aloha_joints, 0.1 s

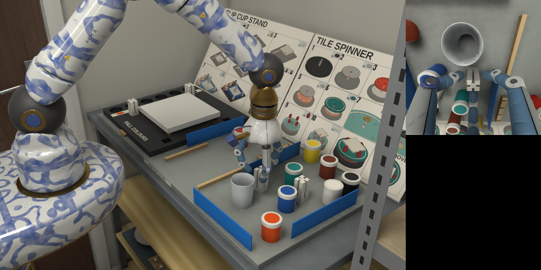R joints 24 35 -6 100 5 46 -95, 478 -226 75, -1 1 -100, 46 89 0, 40, tips 0 -28 146, 24 14 146, -24 14 146. Torso joints 572. Base. Camera -85 -847 644, 47 73 -49, 83 -56 -3
[0.421, 0.606, -0.101, 1.748, 0.083, 0.798, -1.654, 0.28, 0.000, -0.028, 0.146, 0.024, 0.014, 0.146, -0.024, 0.014, 0.146, 0.572, 0.000, 0.000, 0.000]

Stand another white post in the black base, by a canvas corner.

[0.421, 0.605, -0.101, 1.749, 0.083, 0.797, -1.654, 0.25, 0.000, -0.023, 0.146, 0.020, 0.012, 0.146, -0.020, 0.012, 0.146, 0.572, 0.000, 0.000, 0.000]
